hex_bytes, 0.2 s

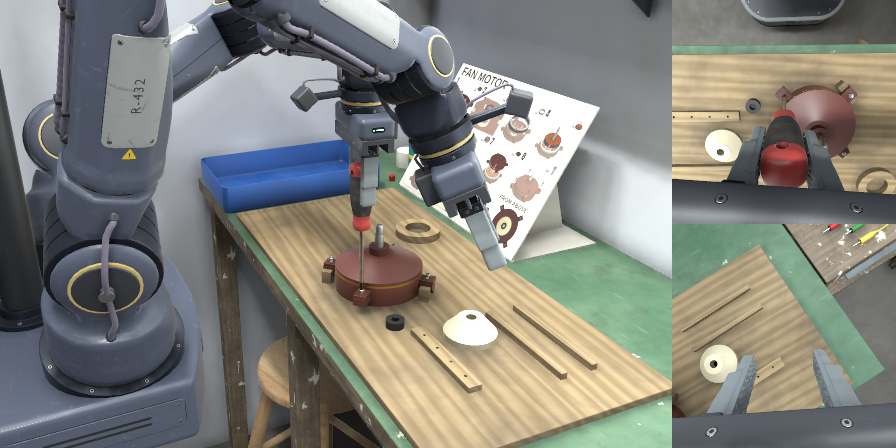R 173 344 711, 44 90 -3, -8 1 -100, 52. L 36 361 921, 0 100 0, -31 0 95, 33. Base. Camera 568, 0 41 91, 100 0 0

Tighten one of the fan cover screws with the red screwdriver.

8008008008008008008717FD7FD7A98118087A3FDE800800800
